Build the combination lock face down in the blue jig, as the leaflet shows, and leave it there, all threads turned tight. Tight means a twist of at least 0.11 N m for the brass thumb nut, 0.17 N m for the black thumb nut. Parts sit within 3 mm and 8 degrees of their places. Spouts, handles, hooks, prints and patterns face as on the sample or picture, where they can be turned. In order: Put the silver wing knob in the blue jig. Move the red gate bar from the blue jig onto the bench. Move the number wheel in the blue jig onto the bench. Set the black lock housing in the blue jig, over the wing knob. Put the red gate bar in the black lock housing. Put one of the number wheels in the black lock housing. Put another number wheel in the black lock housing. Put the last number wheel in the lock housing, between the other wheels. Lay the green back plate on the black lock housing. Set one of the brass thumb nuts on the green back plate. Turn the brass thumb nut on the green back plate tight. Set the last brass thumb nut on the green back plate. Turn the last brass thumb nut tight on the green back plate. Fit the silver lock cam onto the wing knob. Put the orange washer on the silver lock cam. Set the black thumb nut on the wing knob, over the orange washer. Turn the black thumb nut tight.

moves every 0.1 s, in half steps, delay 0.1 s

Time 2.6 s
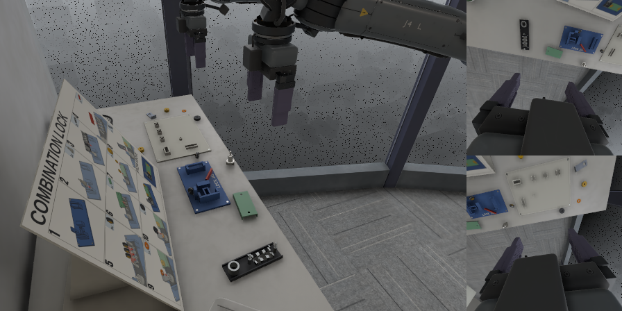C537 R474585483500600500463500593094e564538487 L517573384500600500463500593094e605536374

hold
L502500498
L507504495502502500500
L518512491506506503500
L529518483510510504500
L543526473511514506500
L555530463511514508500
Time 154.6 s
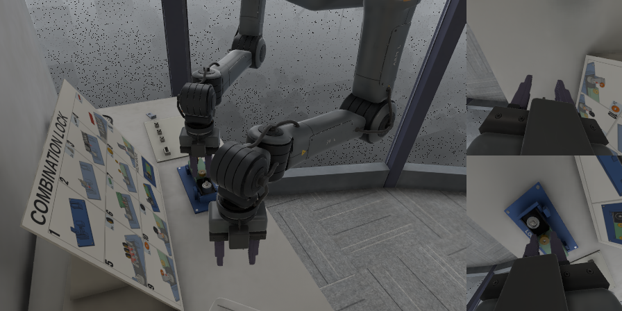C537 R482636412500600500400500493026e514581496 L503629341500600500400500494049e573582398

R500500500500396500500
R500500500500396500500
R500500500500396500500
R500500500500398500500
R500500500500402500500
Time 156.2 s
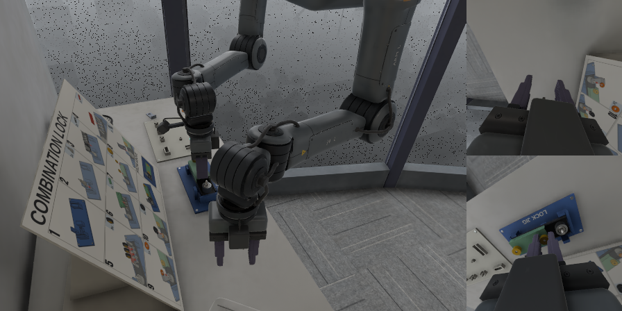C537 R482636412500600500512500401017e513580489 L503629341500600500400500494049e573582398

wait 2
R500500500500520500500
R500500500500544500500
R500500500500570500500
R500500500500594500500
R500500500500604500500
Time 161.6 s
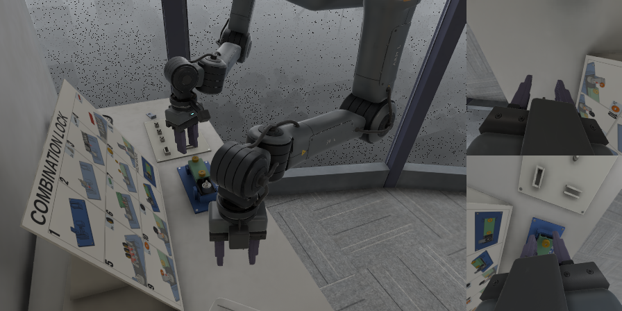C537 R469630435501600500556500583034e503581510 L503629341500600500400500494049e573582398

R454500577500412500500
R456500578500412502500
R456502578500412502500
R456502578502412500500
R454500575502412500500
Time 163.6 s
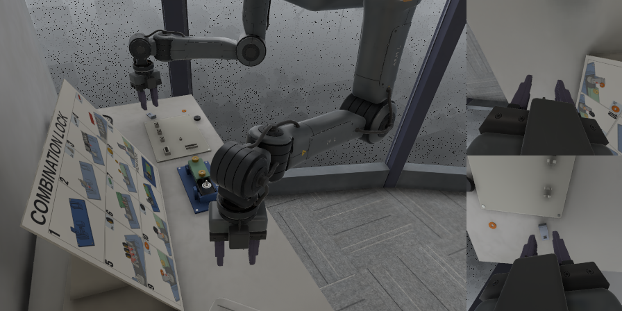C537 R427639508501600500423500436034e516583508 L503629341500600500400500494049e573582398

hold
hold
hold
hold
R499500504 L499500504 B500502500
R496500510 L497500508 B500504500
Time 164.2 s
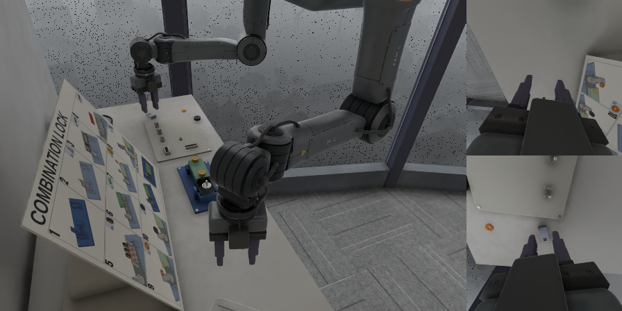C537 R427640508500600500423500436034e517583510 L503629341500600500400500494049e573582398

R496500511 L494500511 B500507500
R493500515 L493500517 B500509500
R492500521 L492500521 B500511500
R490500525 L492500523 B500513500
R490500525 L490500525 B500514500
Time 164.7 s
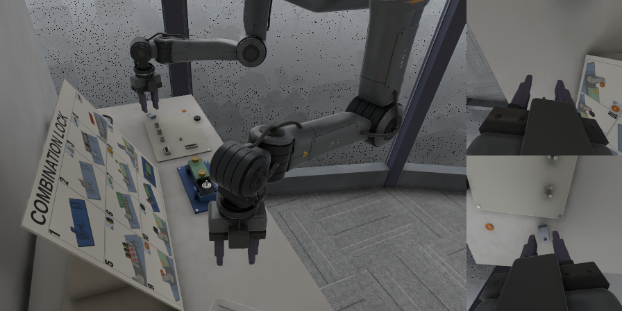C537 R427640508500600500423500436034e517583506 L503629341500600500400500494049e575582394

R490500525 L490498525 B500515501
R489500527 L489498527 B500515501
R489500527 L489500527 B500514500
R490500523 L490500525 B500512500
R492498521 L492500521 B500510500
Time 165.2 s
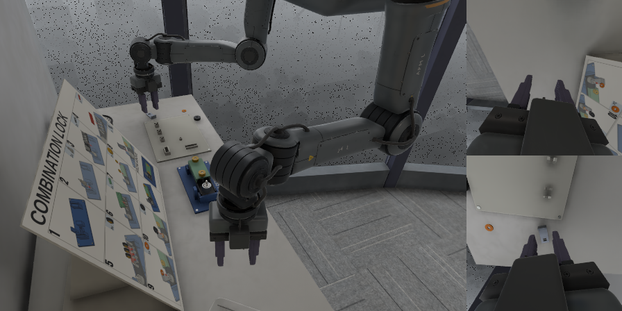C537 R427641508500600500423500436034e516583499 L504628341500600500400500494049e581582386

R493500517 L493500517 B500509500
R496500513 L496500511 B500507500
L497500506
hold
hold
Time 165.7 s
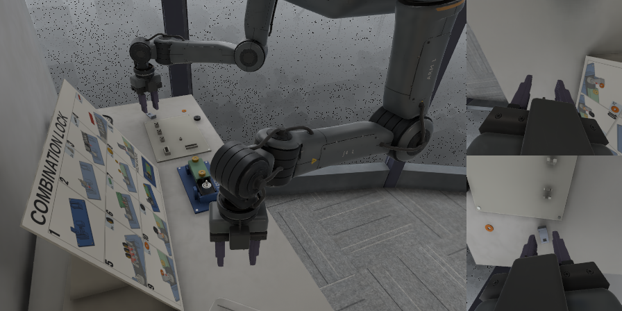C537 R427640507500600500423500436034e516582496 L504628340500600500400500494049e583582382

R500500502
hold
hold
hold
R502510500
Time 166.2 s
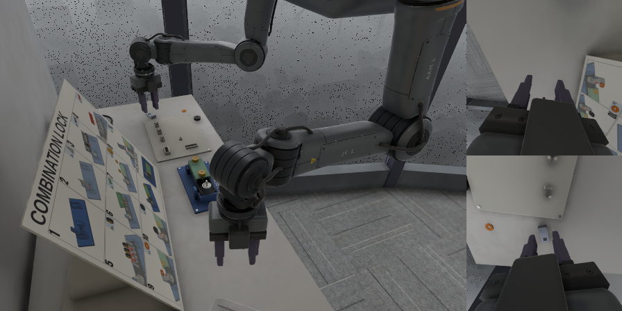C537 R427640508500600500423500436034e516582496 L503629341500600500400500494049e583582382

R502522498
R504528499
R504528501
R502522500
R500516500
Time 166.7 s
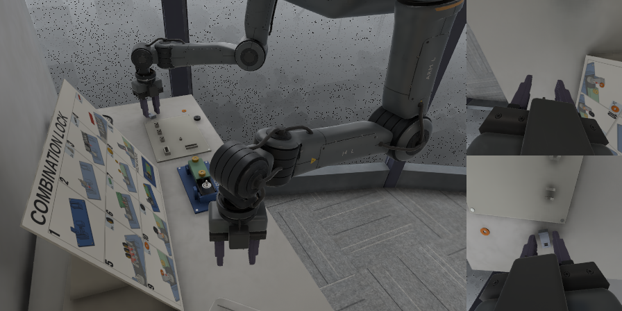C537 R427646508500600500423500436034e516583498 L503629341500600500400500494049e583582382

hold
hold
R500500500500500500480
hold
hold
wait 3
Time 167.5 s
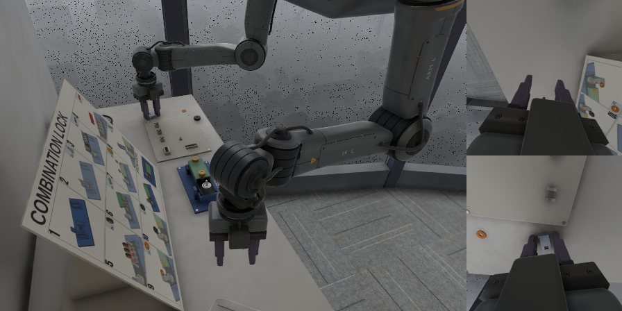C537 R427648508500600500423500436034e516582499 L503629341500600500400500494049e583582382

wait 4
R500500500500500500494
hold
hold
R500484500
R500466500
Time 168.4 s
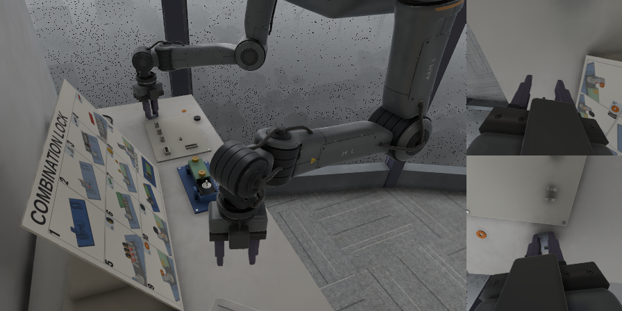C537 R427648508500600500423500436019e516582499 L503629341500600500400500494049e583582382

R498442500
R503428494500502500500
R513442472500514500500
R528466446500528498500
R540484424500538498500
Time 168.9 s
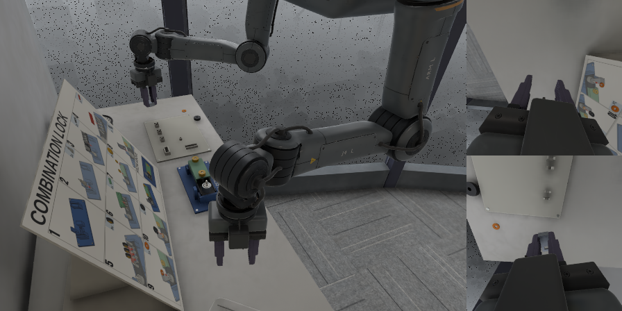C537 R428634506499600500420500440019e518583493 L503629341500600500400500494049e583582382

R546496411498544500500
R547500407498546500500
R545500404500548500500
R545500406500548500500
R547502407498548500500
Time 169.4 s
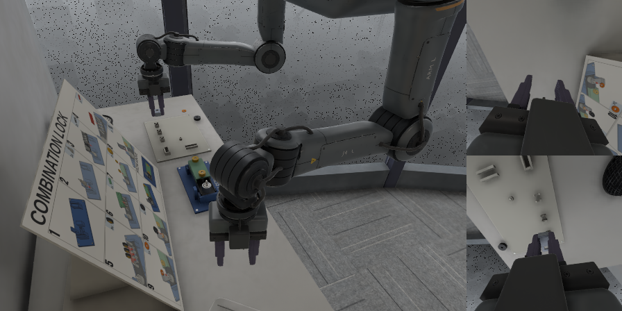C537 R440631482500600501403500477019e530583495 L503629341500600500400500494049e583582382

R547500407498548500500
R547500405498548500500
R545500406498548500500
R545500406500548500500
R547498407500548500500
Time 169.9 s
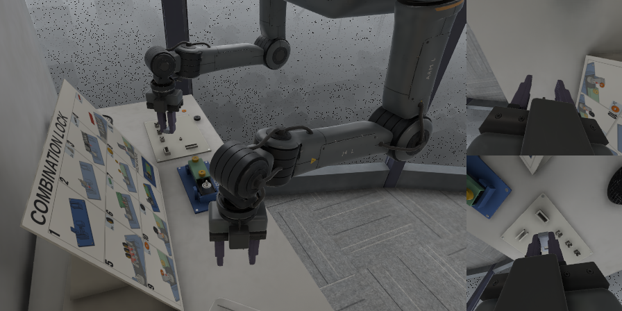C537 R453632456500600500403500522019e532582501 L503629341500600500400500494049e583582382

R547498407498548500500
R545500406498548500500
R545500404498548498500
R545500406498548498500
R547500407500548500500
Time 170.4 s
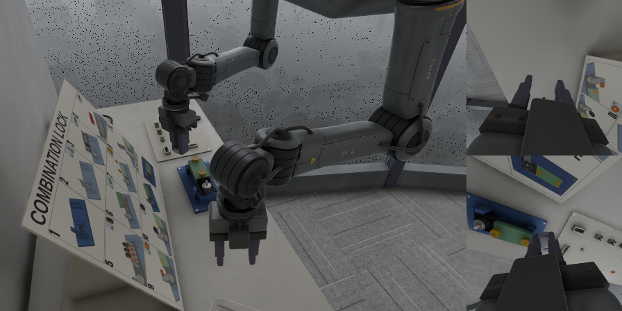C537 R466632430500600501423499563019e522583500 L503629341500600500400500494049e583582382

R547498407500548500500
R545500408498546500500
R538506421498538500500
R530512442500530500500
R515510470500516500500
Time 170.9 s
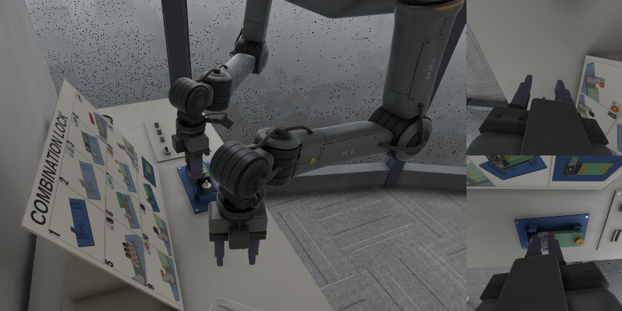C537 R478632405500600501456499590019e515582486 L503628341500600500400500494049e583582382

hold
hold
hold
R500506498500502498500
R500510498501502496500
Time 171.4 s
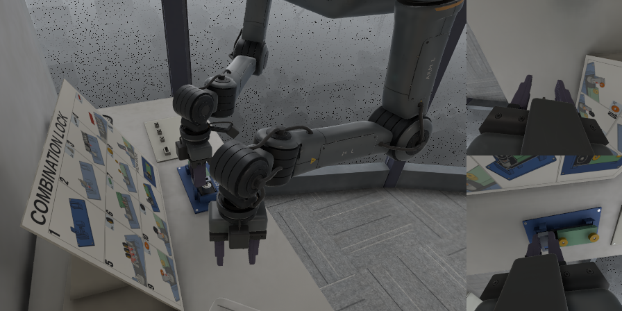C537 R480634402500600501462499593019e515581483 L503629341500600500400500494049e583582382

R502512500
R500512502
R500512502
R500510500
hold
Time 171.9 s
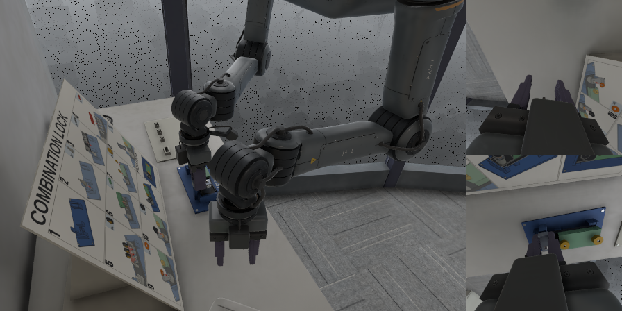C537 R480637402502600501463500593019e516581482 L503629341500600500400500494049e583582382

hold
hold
R500502500
R500504500
hold
hold
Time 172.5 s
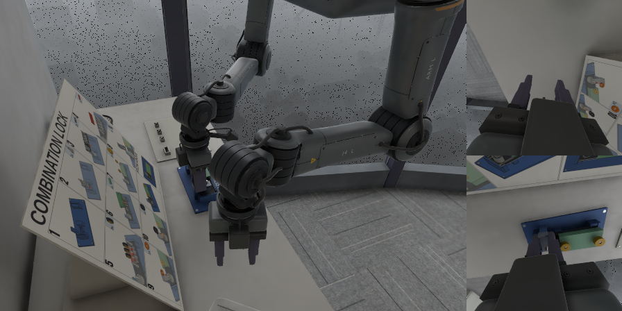C537 R480638402502600501463500593019e517581482 L503629341500600500400500494049e583582382

R500500500500500500510
R500500500500500500509
hold
hold
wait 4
R500478500
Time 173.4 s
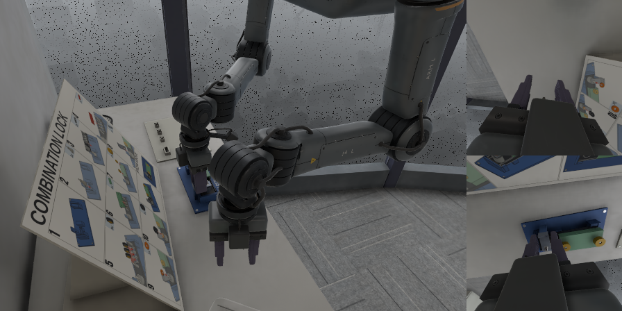C537 R480638402502600501463500593028e517581482 L503629341500600500400500494049e583582382

R499458508498500502504
R490460535493500505500
R482472566490500508500
R478486590490500510500
R476496601490500512500
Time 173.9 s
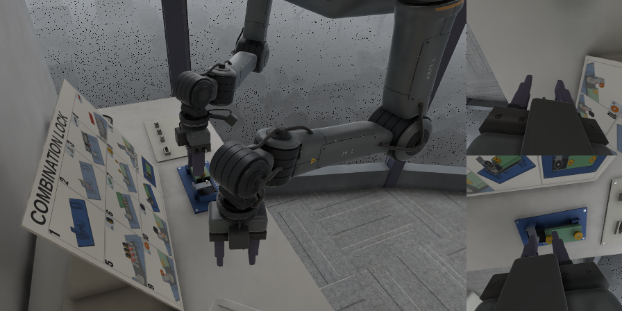C537 R478629411497600495463503593032e516582492 L503629341500600500400500494049e583582382

R475498607492500511500e545494591
R475500609497500508500e552490576
R475500607e556488561
R477502608503500505500e558486549
R477502610506500503500e561484537
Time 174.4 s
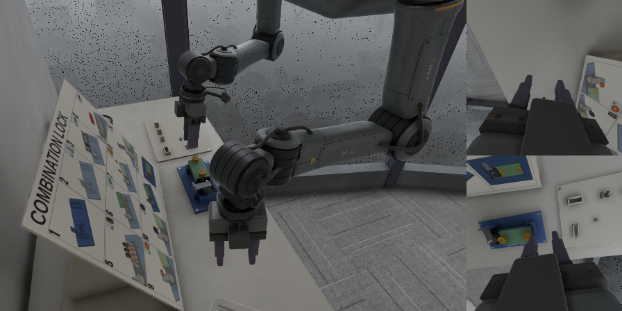C537 R471629441490599490463505593032e530581514 L503629341500600500400500494049e583582382

R477502610506502503500
R475500607506502503500
R477500610506500503500
R475500609506500503500
R477502610506502503500
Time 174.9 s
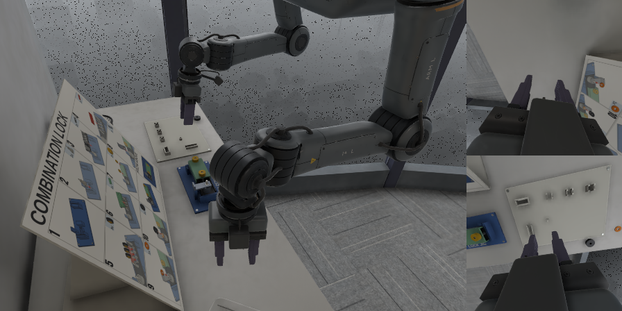C537 R464629472487599495463500593032e549577516 L503629341500600500400500494049e583582382

R475502609506502501500
R477502610507500497500
R477502608505500493500
R479504608502500490500
R482506604500500486500
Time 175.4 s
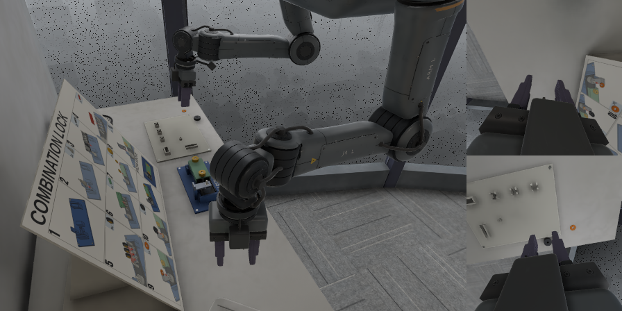C537 R458629502489599499463497593032e555577498 L503629341500600500400500494049e583582382

R484510593503500482500
R487528565502500486500
R492546533
R499550508
R500542500
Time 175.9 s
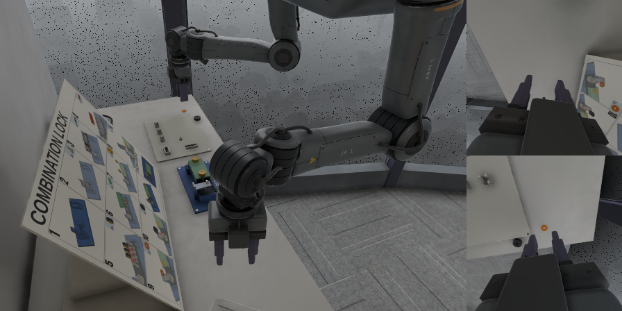C537 R455636520500600500463500593032e542581494 L503629341500600500400500494049e583582382

R498524500
hold
R500500498
hold
R500502500
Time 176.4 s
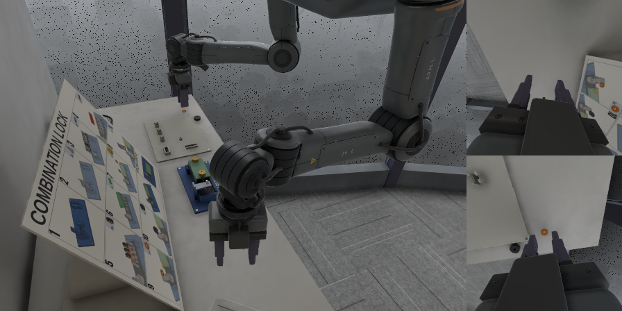C537 R455641520499600500463500593032e541581492 L503629341500600500400500494049e583582382

R500512500
R500522500500500498500
R502526498
R500526500
R500522500
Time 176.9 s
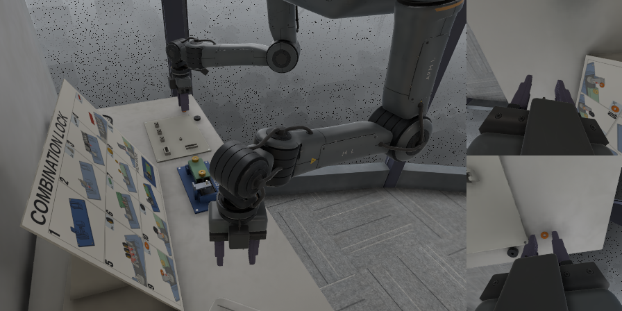C537 R456645520500600500463500593032e540581492 L503629341500600500400500494049e583582382

R498516500
R498508500
hold
hold
R502502500500500500480
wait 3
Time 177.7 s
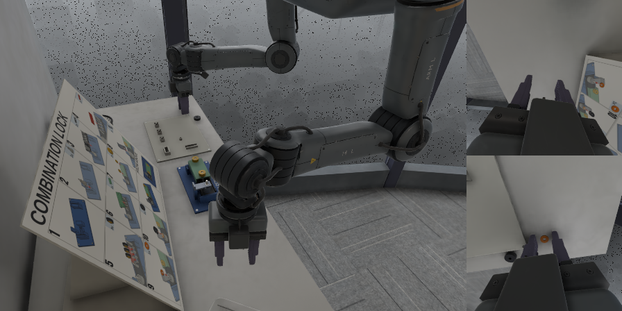C537 R455648520500600500463500593032e539581491 L503629341500600500400500494049e583582382

hold
hold
R500502500
hold
R500502500500500500494
hold
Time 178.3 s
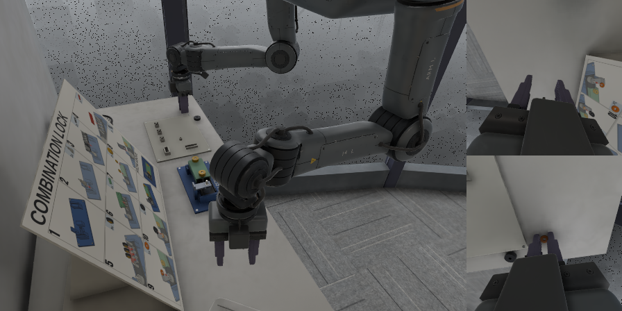C537 R455648520500600500463500593016e539581491 L503629341500600500400500494049e583582382

hold
R502486498
R502466498
R500442500
R499426496
R507438471e521494532
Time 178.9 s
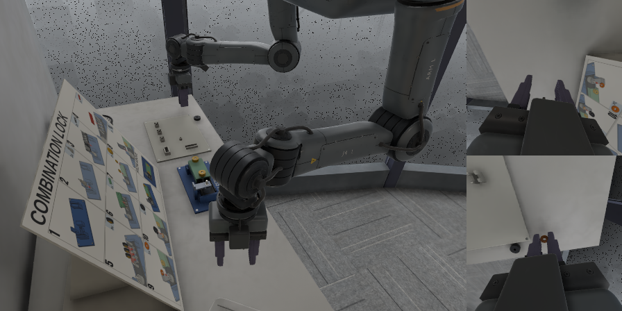C537 R456639520500600500463500593016e541581493 L503628341500600500400500494049e583582382

R514464442e531492530
R523484417e536490529
R525496403e533490532
R524500397
R524500397
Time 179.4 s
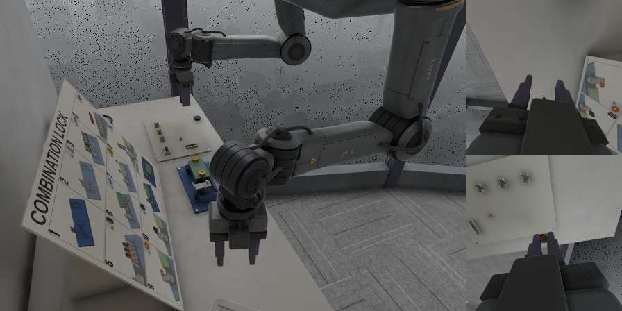C537 R461632500500600501463499593016e549579502 L503629341500600500400500494049e583582382

R525500395
R527500395
R525500395
R525498395
R525498395
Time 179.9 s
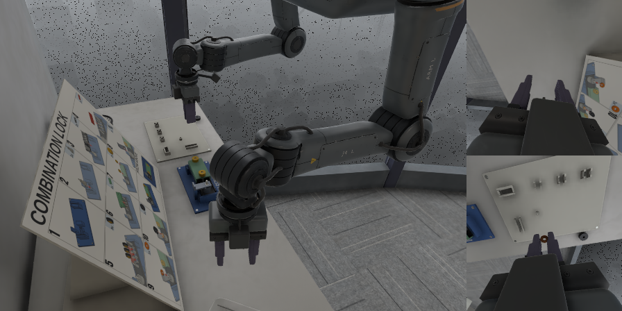C537 R468632472500600501463499593016e546578515 L503629341500600500400500494049e583582382

R524500397
R524500397
R523500394
R523500394498500500500
R523498394
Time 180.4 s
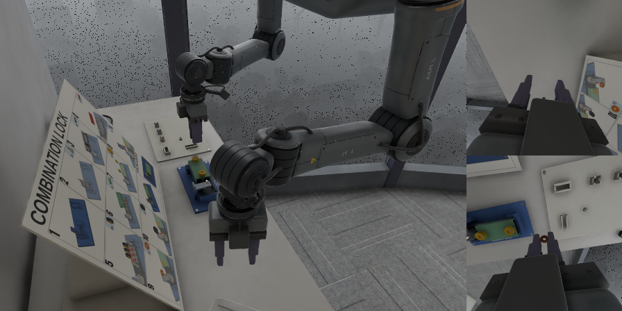C537 R475632444500600501463499593016e531581515 L503629341500600500400500494049e583582382

R525498395
R525498395
R524498397
R526500399
R523508415
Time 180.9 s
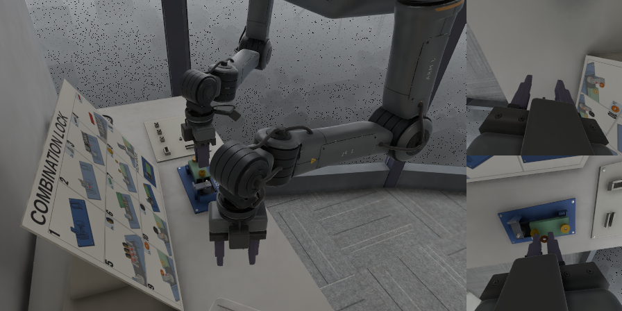C537 R482631415500600501463499593016e519583498 L503629341500600500400500494049e583582382

R515512436
R508510467
hold
hold
hold
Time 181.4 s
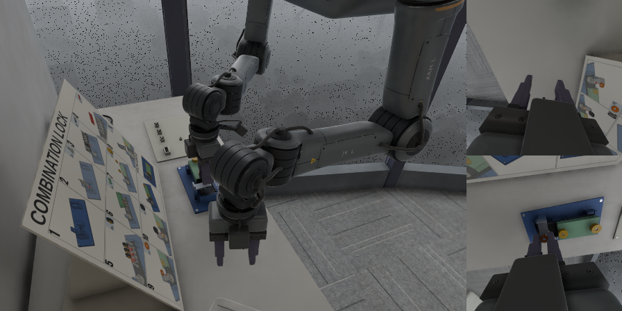C537 R485633403500600500463500593016e517582487 L503629341500600500400500494049e583582382

R500506500
R500510500
R500508500
hold
hold
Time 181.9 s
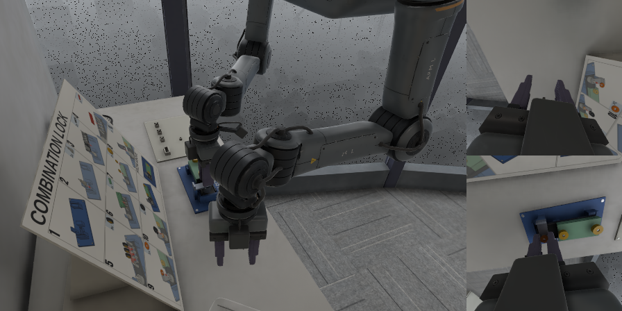C537 R485635403500600500463500593016e517582487 L503629341500600500400500494049e583582382

hold
R500508500
R500516500
R500512500
hold
hold
